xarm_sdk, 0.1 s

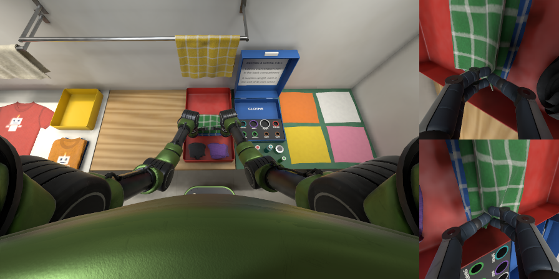R 541 -91 52, 48 2 -88, 88 3 48, 0, tips 0 -6 142, 12 7 144, -12 7 145. L 534 99 53, 47 2 -88, -88 -2 -47, 0, tips 0 6 142, 12 -5 145, -12 -5 145. Base. Head 0 69. Camera 90 0 1015, 36 0 -93, 0 -100 0
right.set_servo_cartesian([540.6, -90.6, 51.7, 151.5, 0.0, 91.9])
right.set_gripper_position(0)
right.move_thumb(0.0, -6.2, 141.8)
right.move_index(11.5, 6.7, 144.2)
right.move_middle(-11.5, 7.1, 144.6)
left.set_servo_cartesian([534.2, 98.6, 52.7, -151.7, 0.5, -88.3])
left.set_gripper_position(0)
left.move_thumb(0.0, 6.2, 142.2)
left.move_index(11.5, -5.3, 144.7)
left.move_middle(-11.5, -5.5, 144.5)
base.move(0.0, 0.0, 0.0)
head.move(0.0, 68.7)

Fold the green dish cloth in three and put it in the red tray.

right.set_servo_cartesian([537.7, -90.7, 48.2, 152.0, 0.0, 92.2])
right.move_thumb(0.0, 4.1, 136.5)
right.move_index(11.5, -2.2, 140.2)
right.move_middle(-11.5, -2.7, 140.3)
left.set_servo_cartesian([532.1, 99.2, 49.3, -152.1, 0.4, -88.3])
left.set_gripper_position(2)
left.move_thumb(0.0, -5.7, 136.2)
left.move_index(11.5, 3.7, 140.3)
left.move_middle(-11.5, 4.2, 140.2)
head.move(0.1, 68.6)
